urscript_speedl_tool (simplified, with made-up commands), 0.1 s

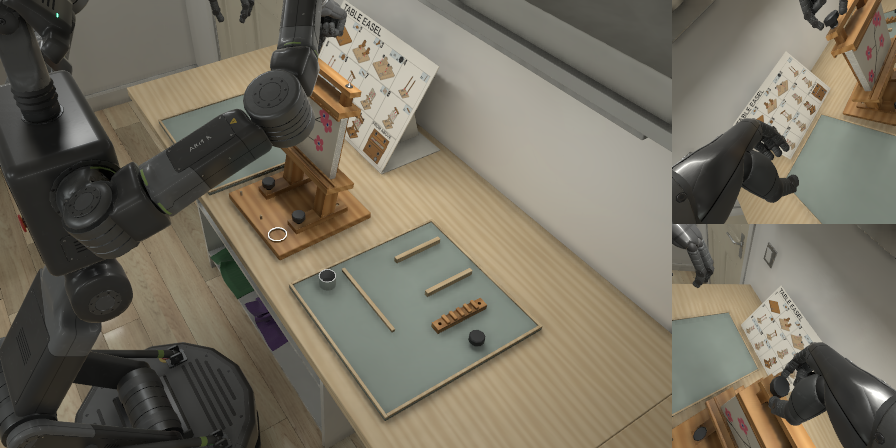R -48 652 1203, -14 99 -4, 44 10 89, 19, tips 17 24 124, 15 71 125, 7 45 70, -10 42 61, -22 41 57. L -257 696 1434, 0 100 0, -100 0 -3, 37, tips 15 -21 124, 21 -73 125, 4 -73 125, -12 -73 122, -27 -75 109. Base. Camera 1887, 0 70 71, 100 0 0

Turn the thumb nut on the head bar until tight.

right: speedl(in_tool([0.000, 0.000, 0.000, 0.00, 0.00, 0.00]), a=5)
right: rq_move(205)
right: set_thumb([-0.072, 0.020, 0.001])
right: set_index([0.070, -0.019, 0.001])
right: set_middle([0.000, 0.000, 0.000])
right: set_ring([0.000, 0.000, 0.000])
right: set_little([0.000, 0.000, 0.000])
left: speedl(in_tool([0.000, 0.000, 0.000, 0.00, 0.00, 0.00]), a=5)
left: rq_move(157)
left: set_thumb([0.000, 0.000, 0.000])
left: set_index([0.000, 0.000, 0.000])
left: set_middle([0.000, 0.000, 0.000])
left: set_ring([0.000, 0.000, 0.000])
left: set_little([0.000, 0.000, 0.000])
set_base([0.000, 0.000, 0.00])
